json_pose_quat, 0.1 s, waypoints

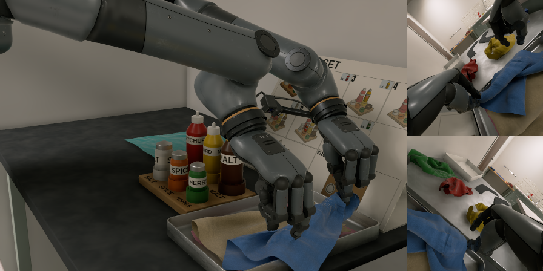R 674 -22 85, 4 -4 -100, 82 -57 5, 9, tips 17 29 123, 25 64 125, 6 44 75, -13 40 66. L 758 152 71, 13 -9 -99, -66 74 -15, 0, tips 13 -41 124, 24 -50 125, 6 -45 64, -14 -43 56. Base. Camera 749 -626 390, -29 91 -28, 95 31 1
{"right": {"position": [0.674, -0.022, 0.085], "rotation": [0.025, 0.885, 0.464, 0.010], "gripper": 0.009, "thumb": [0.017, 0.029, 0.123], "index": [0.025, 0.064, 0.125], "middle": [0.006, 0.044, 0.075], "ring": [-0.013, 0.040, 0.066]}, "left": {"position": [0.758, 0.152, 0.071], "rotation": [0.045, -0.356, 0.931, -0.064], "gripper": 0.000, "thumb": [0.013, -0.041, 0.124], "index": [0.024, -0.050, 0.125], "middle": [0.006, -0.045, 0.064], "ring": [-0.014, -0.043, 0.056]}, "base": [0.000, 0.000, 0.000]}

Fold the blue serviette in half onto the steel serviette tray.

{"right": {"position": [0.678, -0.022, 0.075], "rotation": [0.026, 0.885, 0.464, 0.012], "thumb": [0.017, 0.028, 0.123], "middle": [0.006, 0.044, 0.074]}, "left": {"position": [0.758, 0.152, 0.070], "rotation": [0.045, -0.358, 0.930, -0.063], "thumb": [0.019, -0.059, 0.117], "index": [0.023, -0.033, 0.117], "middle": [0.006, -0.045, 0.063], "ring": [-0.013, -0.042, 0.057]}}
